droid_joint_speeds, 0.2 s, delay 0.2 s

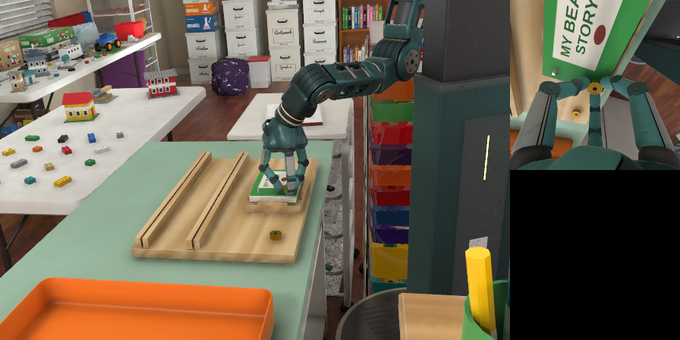R joints -117 16 82 -35 -79 -117, -58 407 841, 0 0 -100, -57 -82 0, 19, tips 0 -19 151, 16 9 152, -15 9 152. Torso joints 755. Base. Camera -1093 686 1340, 90 -18 -39, -23 -97 -8

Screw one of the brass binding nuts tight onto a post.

[0.06, 0.47, -0.78, 0.18, -0.93, 1.61, 0.97, 0.000, -0.007, 0.006, 0.010, 0.007, 0.009, -0.010, 0.006, 0.007, 0.000, 0.000, 0.000, 0.00]
